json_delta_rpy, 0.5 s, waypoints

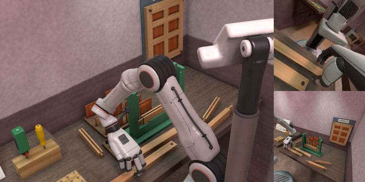R 444 -68 51, 0 0 -100, -97 26 0, 59, tips 22 26 177, 34 106 178, 9 106 178, -14 57 94, -30 56 84. Base. Camera -205 745 1133, 49 -67 -55, -83 -56 -5

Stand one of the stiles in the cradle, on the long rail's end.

{"arm": {"position": {"x": 0.9, "y": 0.0, "z": -28.5}, "grip": 0.31, "thumb": {"thumb_x": 0.1, "thumb_y": 11.4, "thumb_z": -2.0}, "index": {"index_x": -1.0, "index_y": -8.2, "index_z": -1.0}, "middle": {"middle_x": 0.0, "middle_y": -7.2, "middle_z": -1.0}, "ring": {"ring_x": 0.0, "ring_y": 0.0, "ring_z": -2.0}, "little": {"little_x": 0.0, "little_y": 0.0, "little_z": -1.0}}}
